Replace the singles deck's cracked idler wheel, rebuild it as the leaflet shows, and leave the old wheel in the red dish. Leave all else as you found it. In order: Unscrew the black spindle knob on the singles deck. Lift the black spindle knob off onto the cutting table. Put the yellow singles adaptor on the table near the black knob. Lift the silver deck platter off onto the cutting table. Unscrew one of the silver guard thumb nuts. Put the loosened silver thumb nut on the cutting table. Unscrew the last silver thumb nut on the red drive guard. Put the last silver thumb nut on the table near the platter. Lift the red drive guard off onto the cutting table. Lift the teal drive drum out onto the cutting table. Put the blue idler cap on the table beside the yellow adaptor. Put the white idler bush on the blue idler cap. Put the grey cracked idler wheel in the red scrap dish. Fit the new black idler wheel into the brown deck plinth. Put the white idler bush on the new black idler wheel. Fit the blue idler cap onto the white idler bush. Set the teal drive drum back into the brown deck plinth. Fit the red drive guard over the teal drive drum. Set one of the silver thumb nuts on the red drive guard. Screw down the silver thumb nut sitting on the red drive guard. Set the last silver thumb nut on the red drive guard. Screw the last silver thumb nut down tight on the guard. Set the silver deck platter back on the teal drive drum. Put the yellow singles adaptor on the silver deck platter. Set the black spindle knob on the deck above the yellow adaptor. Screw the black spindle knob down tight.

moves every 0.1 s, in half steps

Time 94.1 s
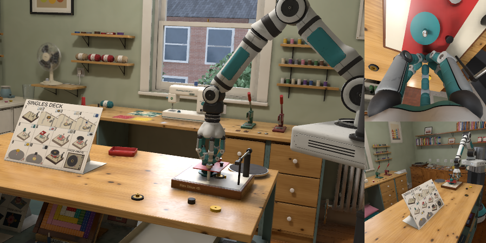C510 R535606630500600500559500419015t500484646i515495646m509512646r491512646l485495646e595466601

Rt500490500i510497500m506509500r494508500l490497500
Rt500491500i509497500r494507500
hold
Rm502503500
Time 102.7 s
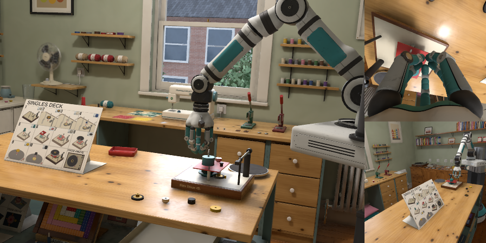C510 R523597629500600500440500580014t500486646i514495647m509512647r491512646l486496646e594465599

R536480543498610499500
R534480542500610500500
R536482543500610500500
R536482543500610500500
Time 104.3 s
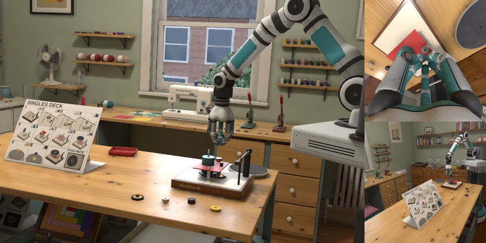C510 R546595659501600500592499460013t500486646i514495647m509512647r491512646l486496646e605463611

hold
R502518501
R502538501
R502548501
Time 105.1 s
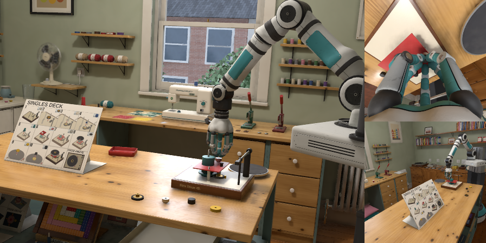C510 R546607659501600500592499460013t500486646i514495647m509512647r491512646l486496646e599469615

R503520499502494501500
R503512499501456503500
R504512501500416500500l499499502
R504512501500396500500l499499502
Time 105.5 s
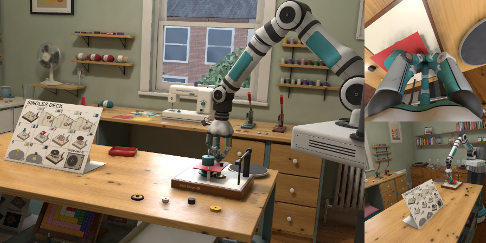C510 R546609659499600500598501481014t500486646i515496647m508513647r491512647l487496645e599470616

R504512501500392500500r501500500
R504512501500390500500l498499502
R504512501501390498500m500498500
R503512502501390498500i499498500r501500500l498499503
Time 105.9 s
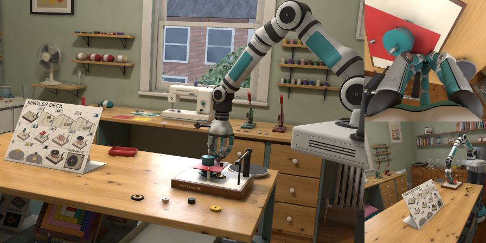C510 R546609659500600500577500564014t500486646i515496647m508513647r491512647l487495645e599470616

R503512502500390500500m501498500l497499503
R502512501500392500500i498498500
R502512501500392500500
R503512499500390500500l496500503
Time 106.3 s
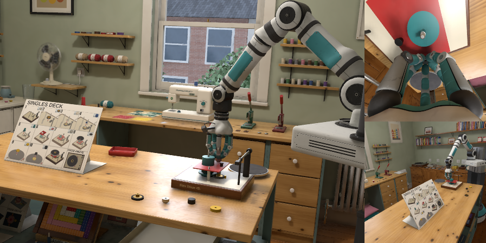C510 R546608659501600500517500598013t500486646i515496647m509511647r491512647l487495646e599470616

R503512499499390502500m500501500
R503512499499390502500i498499499
R503512499500392500500l496501503
R503512499502392501500l495501504
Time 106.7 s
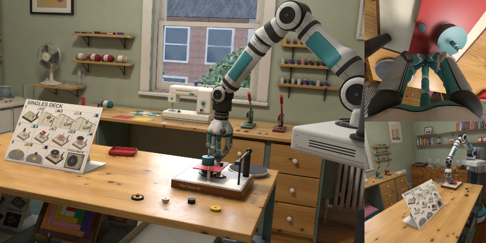C510 R546608659501600500433501575014t500486646i515495647m509512647r491512647l488495646e599470616

R503512499500390500500i497499499
R503512499500390500500l494501504
R504512498499390502500l493501504
R504512498497392501500i496499498l492501504
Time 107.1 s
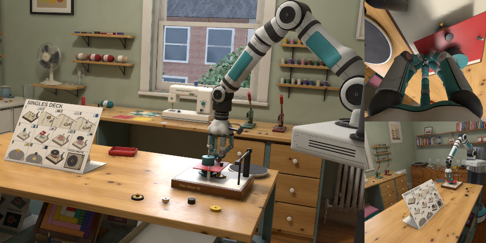C510 R546608659500600501401500514014t500485646i516495647m509512647r491512647l488495646e599470616

R504512498498392499500
R504512498500390500500i495499498m499500500l491501504
R504512498500390500500
R504512498498390499500l490501504
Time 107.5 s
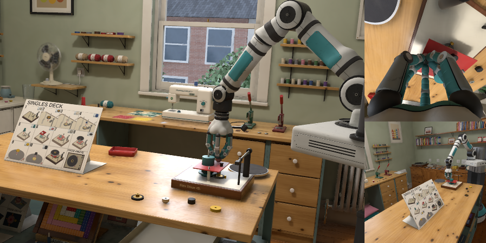C510 R546608659500600501428501431014t500486646i515495647m509513647r491512647l488496646e599470616

R504512498498390499500m499499499l490500504
R504512498498392499500i495500498l489500504
R504512498498392499500
R504512498498390499500i495499498m499498499
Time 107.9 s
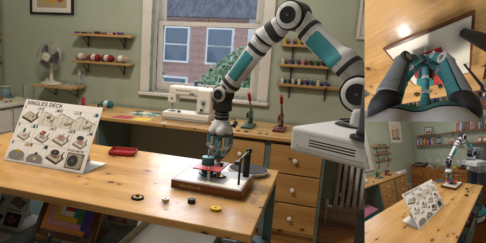C510 R546608659500600501489501401014t500486646i515495647m509513647r491512647l487496646e599470616

R504512498500390500500l489499505
R504506498500412500500
R504492498498454499500m500497499
R503484499498506499500l489499505
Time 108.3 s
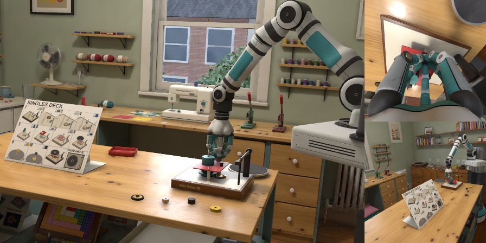C510 R546608659499600500554501416014t500486646i514494647m508513647r491512647l486496646e599470616

R503486499500560500500i498501499m500499500l496499502
R504492498500594500500i502501501m500501501l506500498
R503498499500606500500l508500497
R502498501500608500500m500501500
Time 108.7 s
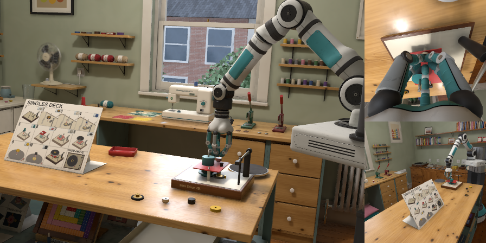C510 R546606659500600500500500400014t500486646i513495646m509512647r491512647l482495649e600469615

R503498499500608500500l504500498
R503498499500606500500i501500500
R503498499500606500500
R503498499500608500500
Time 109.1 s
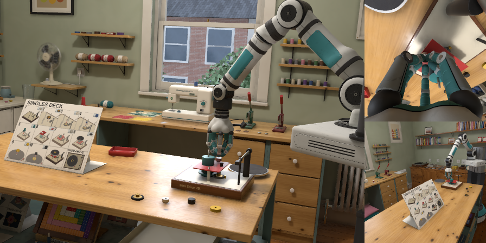C510 R546606659500600500429500430014t500485646i514495647m509512646r491512647l486495647e600469615

R503498499500608500500
R503498499500608500500
R503498499500608500500
R503500499500608500500
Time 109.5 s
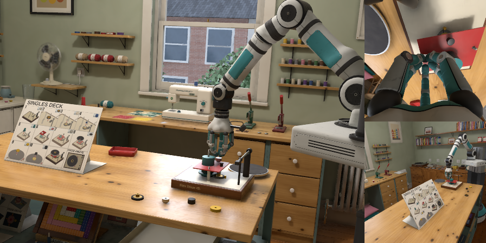C510 R546606659500600500400500503014t500485646i514495647m509512646r491512647l486495647e600469615

R503500499500608500500
R503498499500608500500
R503498499500608500500
R503498502499608502500
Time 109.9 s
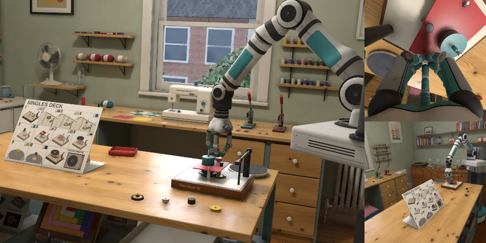C510 R546606659501600500426500567014t500485646i514495647m509512646r491512647l486495647e600469615

R504498501499606502500
R503498499500606500500
R503498499500608500500
R503498499500608500500
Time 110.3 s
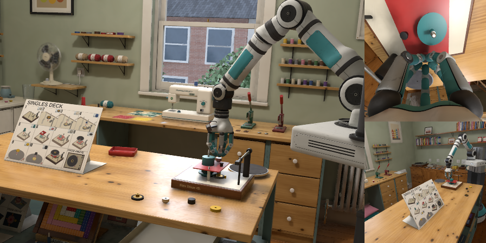C510 R546606659500600500496500600014t500485646i514495647m509512646r491512647l486495647e600469615

R503498499500608500500
R503498499500608500500
R503498499500608500500
R503498499500608500500
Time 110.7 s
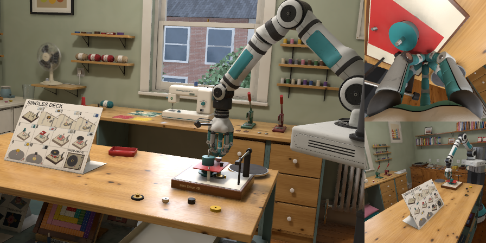C510 R546606659500600499576500565014t500485646i514495647m509512646r491512647l486495647e600469615

R503498499502608501500
R503498499502606501500
R503498499500606500500
R502498501500606500500
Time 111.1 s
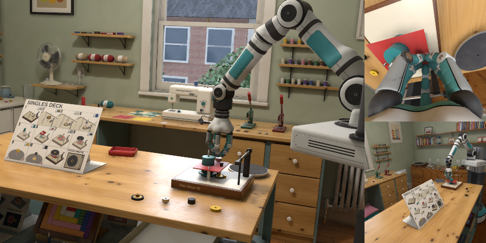C510 R546606659500600500600500501014t500485646i514495647m509512646r491512647l486495647e600469615

R502498501500572500500
R503498499500530500500
hold
hold
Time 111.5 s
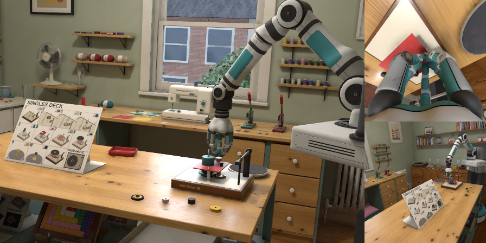C510 R546606659500600500591500459014t500485646i514495647m509512646r491512647l486495647e600469615

R503510499
R503518499500492500500
R503514499500454500500
R503506499500416500500
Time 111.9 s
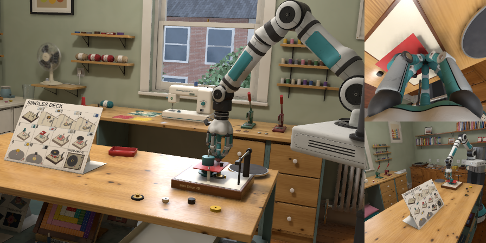C510 R546608659500600500596500472014t500485646i514495647m509513647r491512647l487495646e599470616

R504506501500396500500
R504506501500390500500l498501501
R504504501500390500500m500498500
R504504501500392500500l497502502
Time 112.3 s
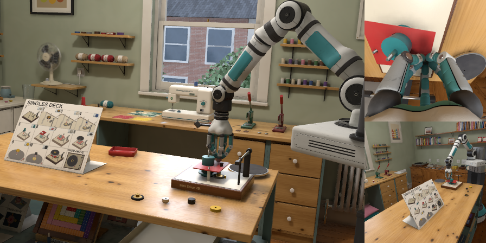C510 R546608659500600500588500548015t500485646i514495647m509513647r491512647l487494646e599470616

R504504501500392500500r501499499
R504504501502390501500
R504506501502390501500
R503506502500390500500l496503502
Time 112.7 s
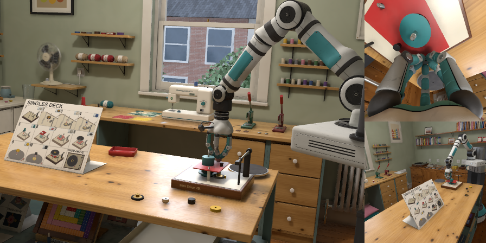C510 R546608659500600500536500593014t500485646i514495647m509512647r491512647l487494646e599470616

R502506501500390500500m499499499
R502506501500390500500
R503506499500392500500l496504502
R503506499499392502500l495504502
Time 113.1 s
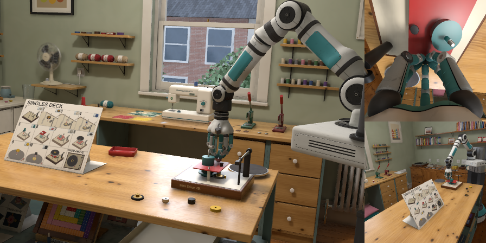C510 R546608659501600500458500591014t500485646i514495647m509512647r491512646l487494646e599470616

R503506499499390502500l495504503
R502506501500390500500l495504503
R502506501500390500500r500499500
R503506499499390502500m498499499l494505503
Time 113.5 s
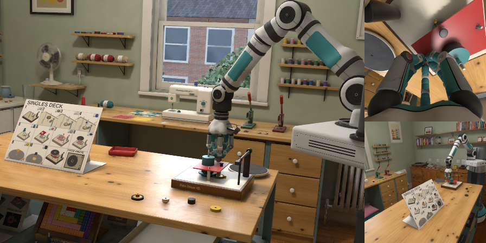C510 R546608659501600500403501524014t500485646i515495647m510512647r491512646l488495646e599470616

R503506499499392502500l493505503
R503506499499392502500
R501506498500390500500m497499498l492504503
R501506498500390500500
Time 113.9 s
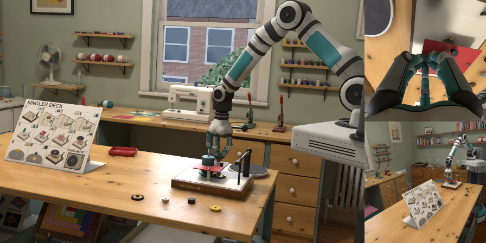C510 R546608659500600500415501447014t500486646i515495647m510513647r491512647l488495646e599470616

R501506498500390500500l491504503
R503506499500390500500
R504506498498390499500m497498498
R504506498498392499500m496497498l490504503
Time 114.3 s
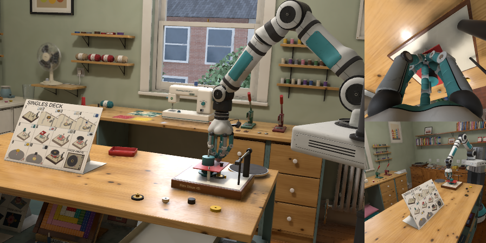C510 R546608659500600501479501402015t500486646i514495647m509513647r491512647l487496646e599470616

R504506498500392500500
R504506498500390500500
R504500498498410499500m497496498r501499499l490503504
R502490497498452499500l491502504
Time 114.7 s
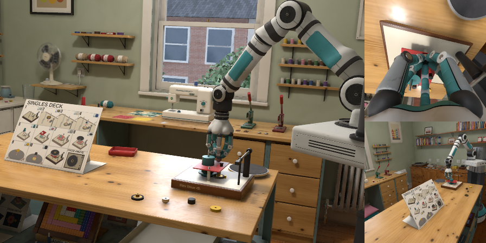C510 R546608659500600500551500414015t500486646i514495647m509513647r490513647l486497646e599470616

R502486497500506500500r502499499
R504490498500560500500m500500501r501500500l501498500
R504494501500594500500m502501501l506497497
R502496501500606500500m502502501l507497497
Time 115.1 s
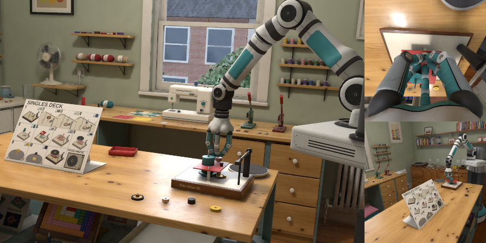C510 R546606659500600500520500402012t500486646i514495647m507511646r492512647l481497649e600469615

R503498499500608500500
R503498499500608500500
R503498499500608500500
R503498499502608501500l501500500
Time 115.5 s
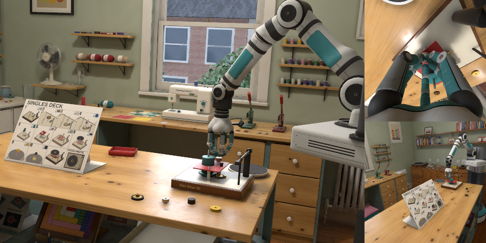C510 R546606659500600500452500412013t500486646i514495647m509512646r492512647l485495647e600469615

R503498499500608500500
R503498499500608500500
R503498499500608500500
R503500499500608500500
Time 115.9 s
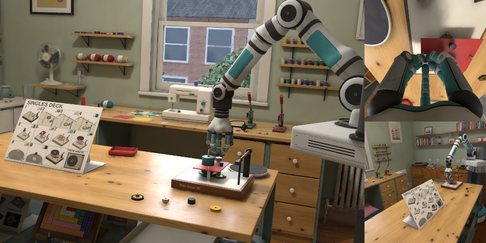C510 R546606659500600500401501483014t500486646i514495647m509512646r492512647l486495647e600469615

R503498499500608500500
R503498499500606500500
R503498499500606500500
R503498499500608500500
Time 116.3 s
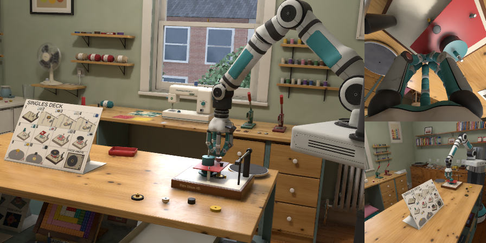C510 R546606659501600500419501559014t500486646i514495647m509512646r492512647l486495647e600469615

R503498499502608501500
R503498499502608501500
R503498499499608502500
R503498502499608502500
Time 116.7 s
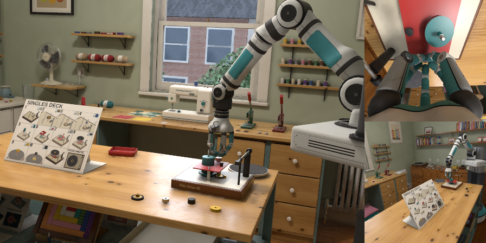C510 R546606659500600500476500597014t500486646i514495647m509512646r492512647l486495647e600469615

R503498502500608500500
R503498499500608500500
R501498498500606500500
R503498499500606500500
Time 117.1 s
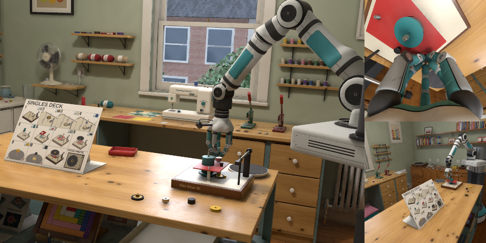C510 R546606659500600500561500579014t500486646i514495647m509512646r492512647l486495647e600469615

R503498499500608500500
R503498499500608500500
R503498499500608500500
R503498499502608501500
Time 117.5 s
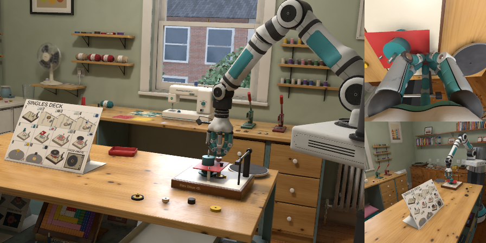C510 R546606659500600499599500511014t500486646i514495647m509512646r492512647l486495647e600469615

R503498499502604501500
R503498499500572500500
R503498499500530500500
hold
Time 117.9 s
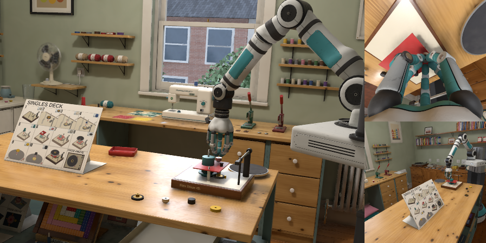C510 R546606659500600500591500460014t500486646i514495647m509512646r492512647l486495647e600469615

hold
R503508499
R503518499500492500500
R502514501500456500500
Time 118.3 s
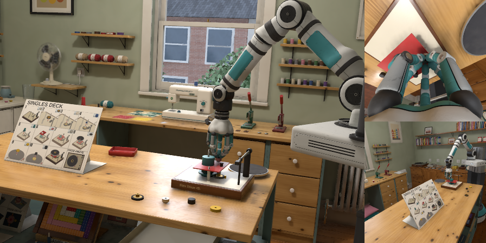C510 R546608659500600500592500460014t500486646i514495647m509512646r492512647l486495647e599470616

R502504501500416500500
R504504501500396500500
R504504501500390500500m501498500
R503504499500390500500
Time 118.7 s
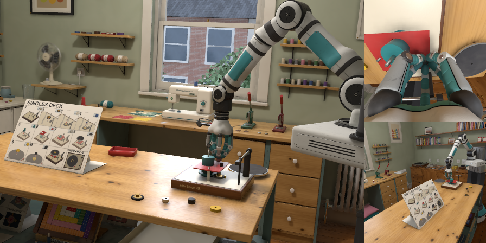C510 R546608659500600500596500529014t500486646i514495647m508513646r491512647l486495647e599470616

R503504499500392500500
R503504499500392500500l500501500
R503504499500390500500m501498500
R503504499499390502500i499500500
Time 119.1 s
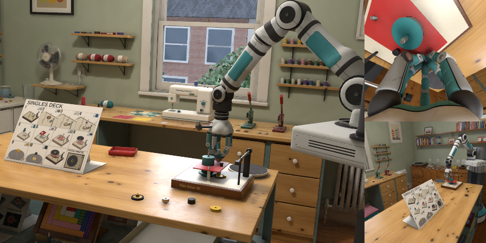C510 R546608659500600500546500589014t500486646i514495647m508513646r491512647l486495647e599470616

R503504499499390502500
R503504499500390500500m502497500
R503504499500392500500l500502500
R503504499500392500500i500501500
